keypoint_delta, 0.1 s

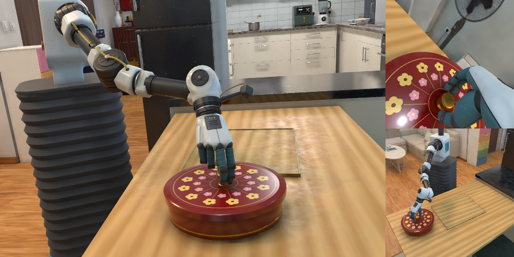R 42 353 807, 1 100 -2, 13 -2 -99, 40, tips 15 18 124, 24 73 125, 6 73 125, -10 42 59, -22 40 54. Base. Camera 1215, -2 28 96, 100 8 0

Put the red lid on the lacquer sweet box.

R499497500499500513503499487t500490500i500512500m500512500r500498505l501499504
